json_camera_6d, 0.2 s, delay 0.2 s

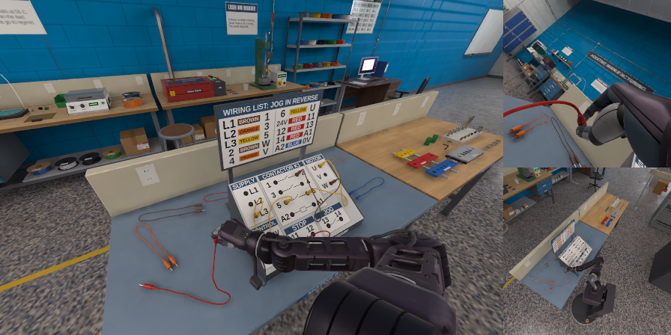R -100 205 536, -61 38 69, -65 -74 -17, 2, tips 11 29 104, 13 49 105, 6 38 53, -8 36 47, -18 35 43. Base. Head -43 35. Camera 671, 0 -82 -58
{"arm": {"position": [-0.100, 0.205, 0.536], "rotation": [-0.442, 0.559, -0.701, -0.653, -0.736, -0.175], "gripper": 0.002, "thumb": [0.011, 0.029, 0.104], "index": [0.013, 0.049, 0.105], "middle": [0.006, 0.038, 0.053], "ring": [-0.008, 0.036, 0.047], "little": [-0.018, 0.035, 0.043]}, "base": [0.000, 0.000, 0.000], "head": [-0.755, 0.612]}

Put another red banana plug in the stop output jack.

{"arm": {"position": [-0.002, 0.193, 0.507], "rotation": [-0.555, 0.310, -0.772, -0.490, -0.872, 0.003], "gripper": 0.000, "thumb": [0.015, 0.048, 0.096], "index": [0.016, 0.030, 0.096], "middle": [0.006, 0.038, 0.053], "ring": [-0.009, 0.035, 0.048], "little": [-0.018, 0.035, 0.043]}, "base": [0.000, 0.000, 0.000], "head": [-0.752, 0.613]}
